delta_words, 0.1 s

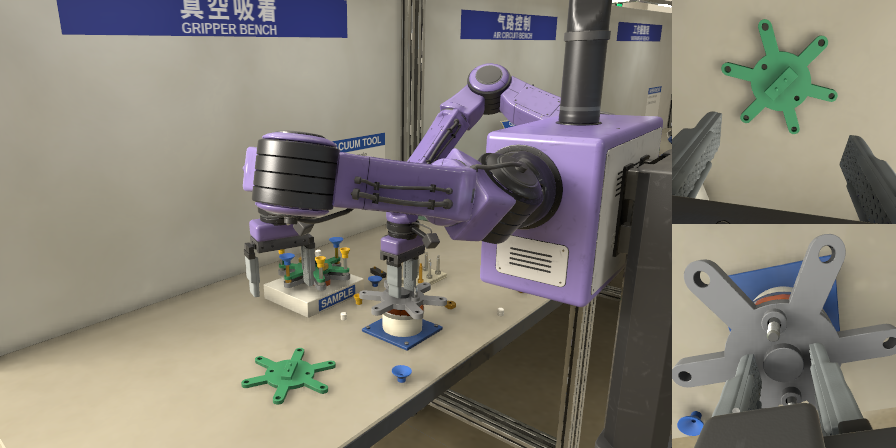R 133 481 1109, 0 100 0, 71 0 71, 41. L -111 389 932, 0 100 0, -91 0 -42, 94. Base. Camera 585, -1 29 96, 100 3 0

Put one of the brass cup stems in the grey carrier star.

R right 6 up 35 away 20 tipaway 0 L left 18 up 1 near 21 B500500500
